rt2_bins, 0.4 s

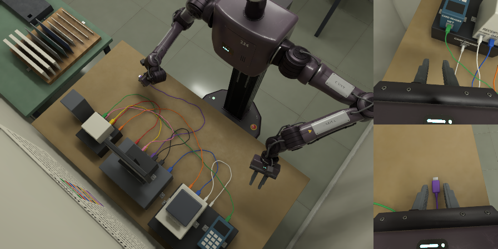R 334 -412 38, -1 -64 -76, -100 2 0, 30. L 471 392 222, 63 16 -76, 25 -97 0, 27. Base. Camera 807 321 1475, -27 -24 -93, -64 77 -1

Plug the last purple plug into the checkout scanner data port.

0 128 122 112 129 128 128 186 128 128 128 128 128 128 193 128 128 128
